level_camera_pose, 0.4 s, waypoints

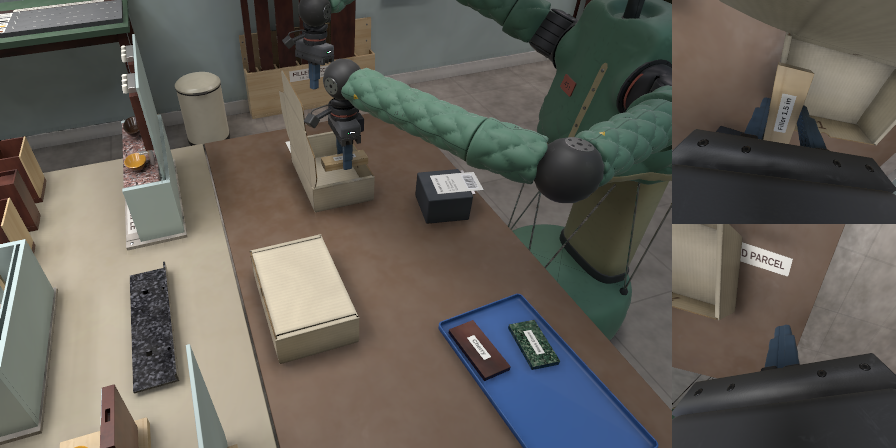R -80 682 1425, -5 99 -11, -73 3 68, 0. L 4 711 1069, 0 100 0, -30 0 96, 37. Base. Camera 845, -2 65 76, 100 2 0
R480671606495599489427503568000 L501678517500600500470500596037 B500500500

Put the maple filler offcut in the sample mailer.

L491678547500600500471500596026
